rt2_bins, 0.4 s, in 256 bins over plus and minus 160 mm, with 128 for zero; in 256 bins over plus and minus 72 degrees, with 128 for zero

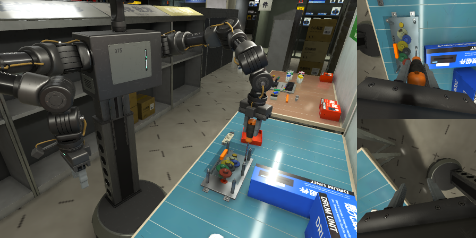R 391 -390 181, 0 0 -100, -100 0 0, 55. L 652 194 237, 0 1 -100, 100 1 0, 33. Base. Camera 977 -538 661, -63 63 -45, 70 71 2

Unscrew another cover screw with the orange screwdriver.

0 128 128 128 128 128 128 128 128 128 121 128 128 141 252 128 128 128
